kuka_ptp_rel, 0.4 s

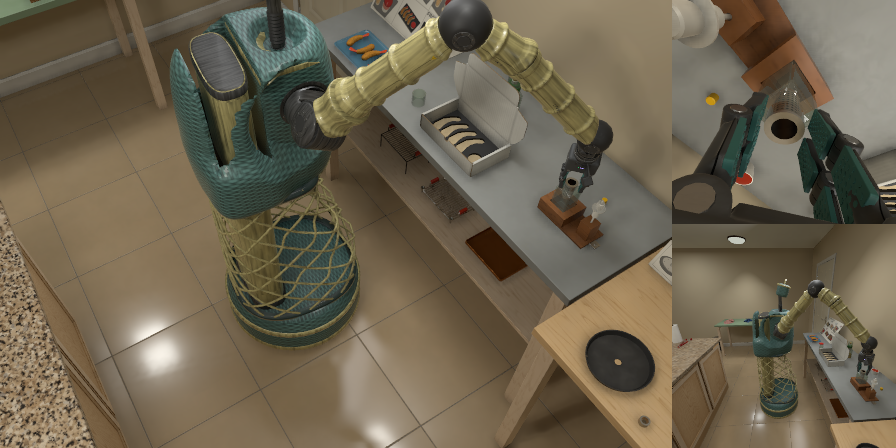R joints 149 23 -27 97 12 -43 -88, 687 -595 152, 16 16 -98, -71 71 0, 41. Torso joints 635. Base. Camera -401 -1418 1569, 24 55 -80, 91 -42 -2

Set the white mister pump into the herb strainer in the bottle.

PTP_REL {A1 0.38, A2 -0.19, A3 -0.09, A4 -0.04, A5 -0.07, A6 -0.42, A7 0.18}
GRIP(49.9)
